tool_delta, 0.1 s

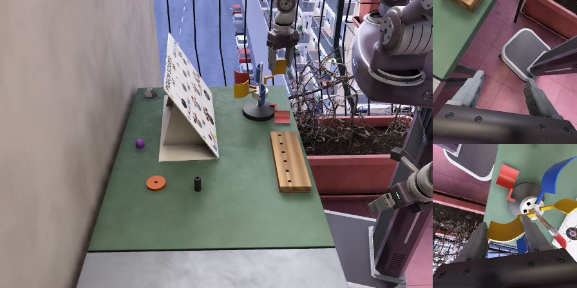R 219 598 1240, 0 100 -1, -89 0 -45, 59. L 421 698 661, -17 87 46, 94 0 34, 74. Base. Camera 781, -1 61 79, 100 1 0

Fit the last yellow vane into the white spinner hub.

R490496511500499499496 L500500500 B500500500
